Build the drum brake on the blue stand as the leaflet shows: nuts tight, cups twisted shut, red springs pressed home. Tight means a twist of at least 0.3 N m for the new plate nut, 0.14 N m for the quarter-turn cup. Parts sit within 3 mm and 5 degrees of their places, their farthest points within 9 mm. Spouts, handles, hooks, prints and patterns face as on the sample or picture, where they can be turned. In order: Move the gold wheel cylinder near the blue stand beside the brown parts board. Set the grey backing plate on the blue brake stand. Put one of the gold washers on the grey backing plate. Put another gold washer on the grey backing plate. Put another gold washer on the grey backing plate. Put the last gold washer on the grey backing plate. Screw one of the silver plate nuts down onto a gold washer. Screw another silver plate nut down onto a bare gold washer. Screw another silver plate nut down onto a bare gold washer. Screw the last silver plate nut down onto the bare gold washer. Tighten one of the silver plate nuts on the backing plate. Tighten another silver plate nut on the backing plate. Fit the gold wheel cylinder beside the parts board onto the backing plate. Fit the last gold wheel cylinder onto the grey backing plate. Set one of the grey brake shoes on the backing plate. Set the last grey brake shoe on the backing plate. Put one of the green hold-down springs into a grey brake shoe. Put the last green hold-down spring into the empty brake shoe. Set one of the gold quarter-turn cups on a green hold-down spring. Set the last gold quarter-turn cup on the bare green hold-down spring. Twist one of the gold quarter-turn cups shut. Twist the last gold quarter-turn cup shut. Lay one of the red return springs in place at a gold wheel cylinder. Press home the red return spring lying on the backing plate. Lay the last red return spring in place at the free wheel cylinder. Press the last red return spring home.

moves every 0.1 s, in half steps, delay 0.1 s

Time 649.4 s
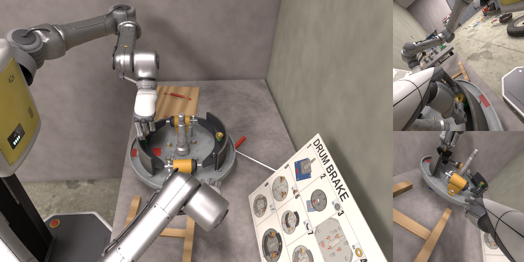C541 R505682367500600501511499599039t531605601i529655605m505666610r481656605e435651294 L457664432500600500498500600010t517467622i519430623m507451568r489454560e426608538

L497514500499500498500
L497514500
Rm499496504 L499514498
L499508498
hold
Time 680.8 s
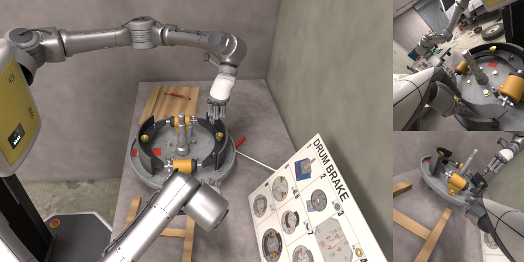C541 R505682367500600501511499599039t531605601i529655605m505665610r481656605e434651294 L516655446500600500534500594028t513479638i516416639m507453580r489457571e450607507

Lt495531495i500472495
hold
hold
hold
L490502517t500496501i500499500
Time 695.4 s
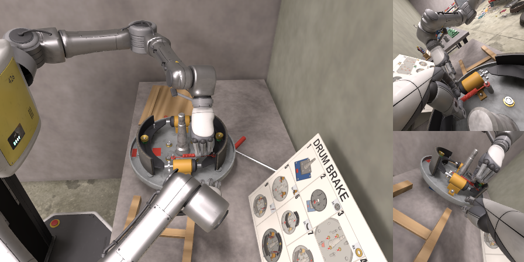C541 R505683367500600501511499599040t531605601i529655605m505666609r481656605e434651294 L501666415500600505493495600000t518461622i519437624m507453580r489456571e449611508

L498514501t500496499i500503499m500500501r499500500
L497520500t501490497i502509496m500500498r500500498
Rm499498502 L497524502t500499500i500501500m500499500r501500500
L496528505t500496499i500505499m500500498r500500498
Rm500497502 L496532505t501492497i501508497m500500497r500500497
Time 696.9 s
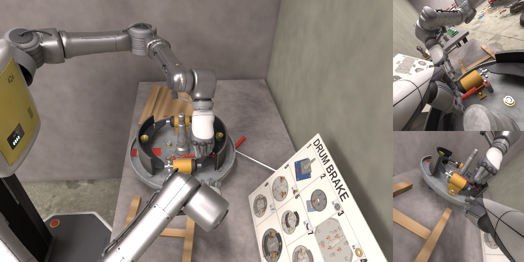C541 R505683367500600501511499599039t531605601i529655605m506666610r481656605e435651294 L501668415499600505493495600000t519455620i520444620m507453571r489456563e450611508

L497456510t498513502i498487503m500502506r500501508
L497460537500504500500t498514502i498486503m500502505r500500505
L498472576500508500500m500501504
L497484611497514500500m500498504r500500501
Rm500496504 L496488631497518500500e458496568
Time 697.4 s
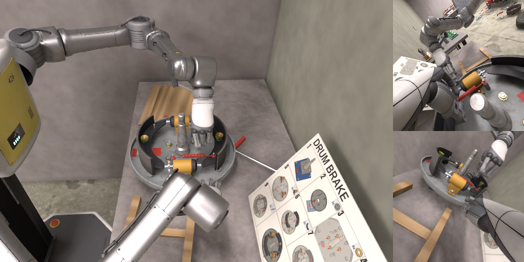C541 R505682367500600501511499599039t531605601i529655605m505666610r481656605e435651294 L501660425500600505497495600010t516469622i518430624m507455578r489457571e445608517

L493492636498518501500e455496565
L487494638498518501500e455496560
L476502636498518501500e450502561
Re506500505 L466506633498518501500e445502560
L452512628500518503500e441500558
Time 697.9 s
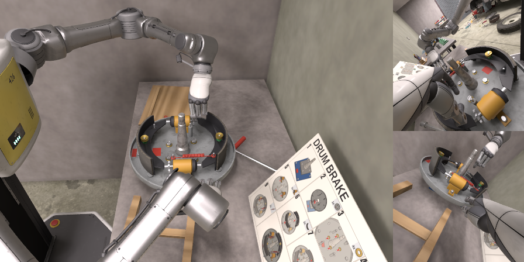C541 R505683367500600501511499599039t531605601i529655605m505666610r481656605e435652294 L498659460501600502513498599012t516470622i518429624m507453580r489457571e431607534

L443514626500518503500
Rm499497504 L435530619500518503500
L435538611498518501500
Rm500497503 L439552596498516501500
L451566575500512503500e462516523
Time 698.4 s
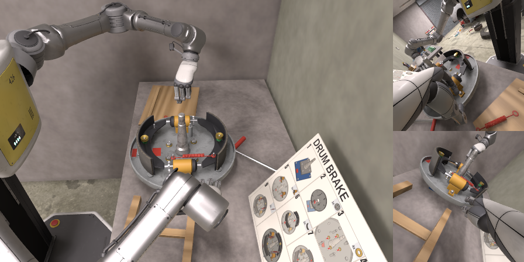C541 R505682367500600501511499599039t531605601i529655605m504665611r481656605e435652294 L483666490501600500529499596012t516470622i518429624m507453580r489457571e412608548

Rm500498503 L468578551500508503500
Rm500498503 L480584530
L488578514501502502500
Rm500495505 L492560506
Rm500496504 L496538501
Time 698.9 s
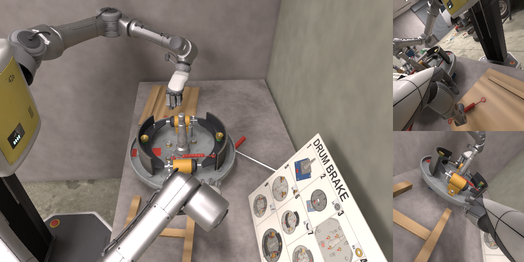C541 R505682367500600501511499599039t531605601i529655605m505666611r481656605e434651294 L476686500499600499534501594012t516470622i518429624m507453580r489457571e409615550

Rm500497502 L499516498
Rm500498502 L499502498
hold
hold
hold
hold
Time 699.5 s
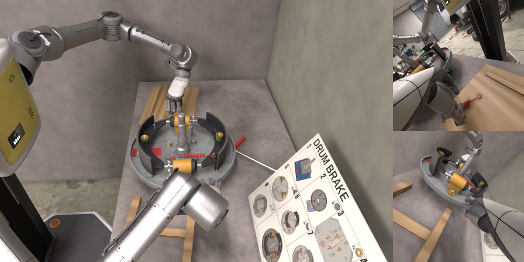C541 R505682367500600501511499599039t531605601i529655605m505666610r481656605e435651294 L476689500499600500534500594012t516470622i518429624m507453580r489457571e409617549

hold
L499498498
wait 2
L498514497500502497500
L498530497
Rm500497504 L498536497500502500500
L499534498e509516491
L497530500e511510492
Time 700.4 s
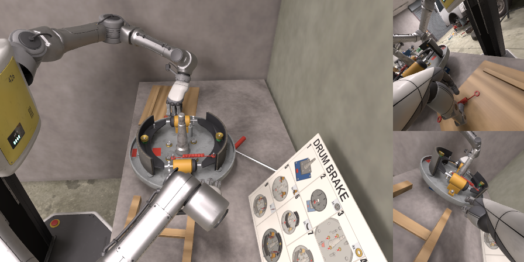C541 R505682367500600501511499599039t531605601i529655605m505666610r481656605e435651294 L476696500500600500535500594012t516470622i518429624m507453580r489457571e410620548

L497526500e505514494
hold
L499504498
Li499500500
Rm499497503 Lt501496500i500503501
Lt501495500i500504501
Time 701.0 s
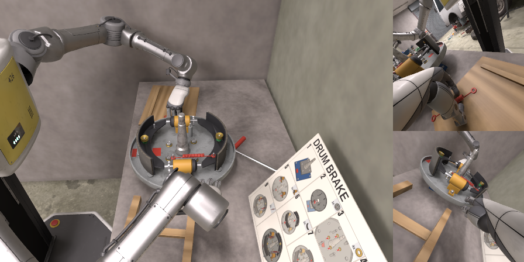C541 R505682367500600501511499599039t531605601i529655605m505666610r481656605e435651294 L476699500500600500535500594012t516469622i518430623m507453580r489457571e411621548

Rm500497502 Lt501495500
Lt501495500i501505500
Lt501495500i501505500
Lt501495500i501505500
Rm500498503 Lt500499500i500501500
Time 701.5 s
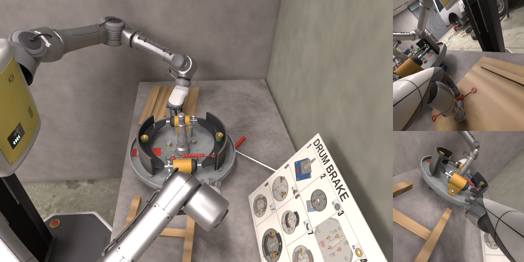C541 R505682367500600501511499599039t531605601i529655605m505666609r481656605e435651294 L476699500500600500535500594002t518462623i519435624m507453580r489457571e411621548

L497502500t501490496i501510495m500500498r500500498
Lt502479490i503520488m500500496r500500497
Rm500496504 Lt503473486i505525484r500500497
Lt503474487m500500497r500500497
Rm500496504 Lt503474488m500500497r500500497
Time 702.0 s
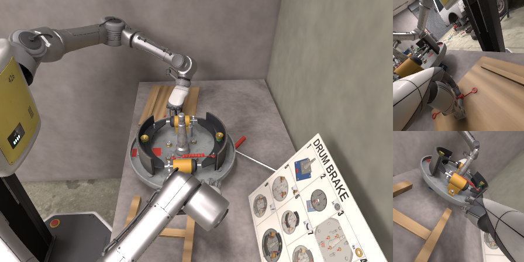C541 R505682367500600501511499599039t531605601i529655605m505666610r481656605e435651294 L476699500500600500535500594000t518459621i521438622m507453577r489457568e410621548

Rm500496505 Lt503474487m500500497r500500497
Rm500495505 Lt503474487m500500497r500500497
Rm500496505 Lt503474487m500500497r500499497
L499490498t503474487m500500497r500499497
L499470498t503474487m500500497
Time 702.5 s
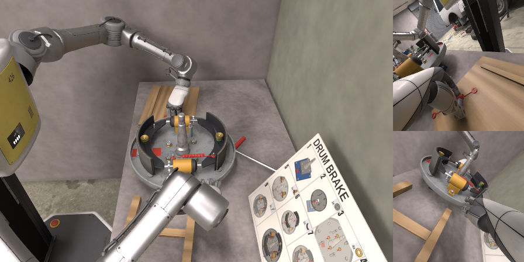C541 R505682367500600501511499599039t531605601i529655605m505665610r481656605e435651294 L476699500500600500535500594000t518459621i520438622m507453572r489456563e410621548

L499442498t503474487m500500497r500499498
Rm499497504 L499418496t503474487m500499498
L505402484500496500500t503474487m500499498r500498499
L515398462500490500500t503474487e515454497
Rm500498502 L524404438500486500500t503474487
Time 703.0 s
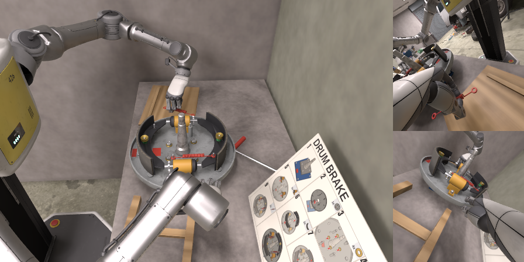C541 R505682367500600501511499599039t531605601i529655605m504666611r481656605e434651294 L478679496500600500532500595000t518459621i520438622m507452568r489454560e410612549

Rm500497503 L533420416500480500500t503474487
Rm500498502 L529436400500476500500t503474487
Rm500497503 L516448389498474501500t503474487
L492454387498472501500t503474487e525482484
Rm499496504 L466462389499472498500t503474487
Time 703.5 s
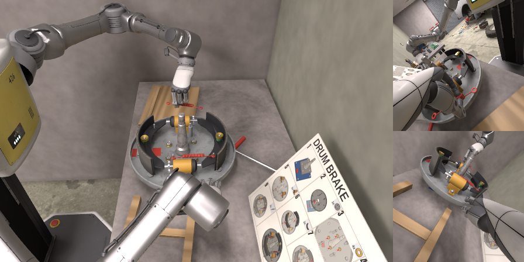C541 R505682367500600501511499599039t531605601i529655605m505666610r481656605e435651294 L484664474499600501514500599000t518459621i520438622m507452567r489453560e418606545

L450472400499474498500t503474487
L447480413497478500500t503474487
L460494438497484500500t503474487
L477510465497490500500t503474487
L489518485t503474487
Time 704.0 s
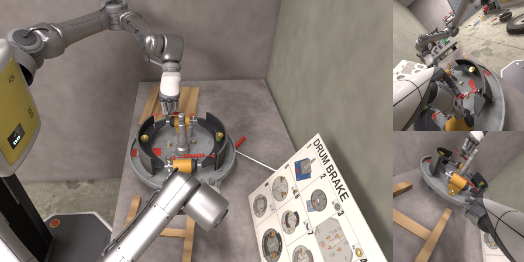C541 R505682367500600501511499599039t531605601i529655605m504666610r481656605e435651294 L473660452500600500494500600000t518459621i520438622m507452567r489453560e419604544

Lt503474487i504524486
Lt503474487
Lt503474487
Lt503474487
Lt503474487
Lt503474487
Lt503474487
Lt503474487
L498506501500498500500t503474487
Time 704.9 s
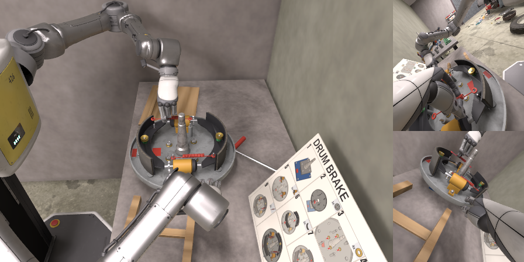C541 R505682367500600501511499599039t531605601i529655605m505666610r481656605e435651294 L473661452500600500494500600000t518459622i520438623m507452567r489453560e419605544

L500516503500496500500t503474487
L500524503500496500500t503474487
L498524501502496499500t503474487
L499520498t503474487
L499516498t503474487
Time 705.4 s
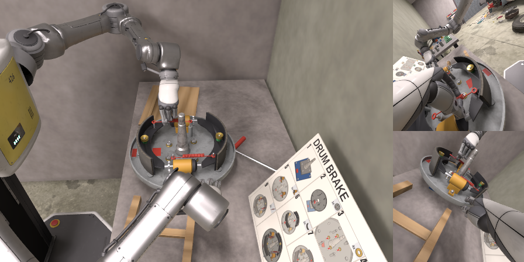C541 R505682367500600501511499599039t531605601i529655605m505666610r481656605e435651294 L473667452500600500491500600000t518459622i520438623m507452567r489453560e418608545

Rm500497504 L499516498t503474487
L498518501t503474487
Rm500496505 L498514501t503474487
Rm500496504 Lt503474487
Rm500497504 Lt503474487i504524485
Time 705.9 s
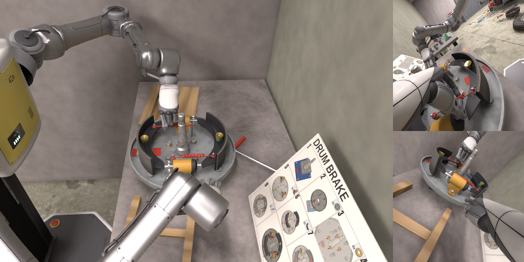C541 R505682367500600501511499599039t531605601i529655605m505666610r481656605e435651294 L473670452500600500491500600000t518459622i520438623m507452567r489453560e418610544

Lt503474487
Rm500497503 Lt503474487
Rm500493507 Lt502486494i502513493
Rm500497503 Lt500499500i500501500
Lt500501500i499500500
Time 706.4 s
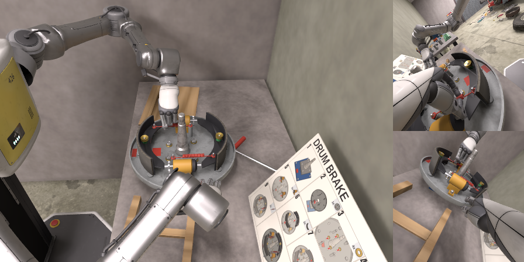C541 R505682367501600501511498599038t531605601i529655605m505664613r481656605e435651294 L473670452500600500491500600000t518459622i520437623m507452567r489453560e418610544

Rm499499500 Li499500500
Rm499499500 Lt500500499i500500499
Rm499499499 Lt500501499i501500499
Lt499505500i500496500m500500501
Rm500498500 Lt499507500i499494500m500501506r500502505
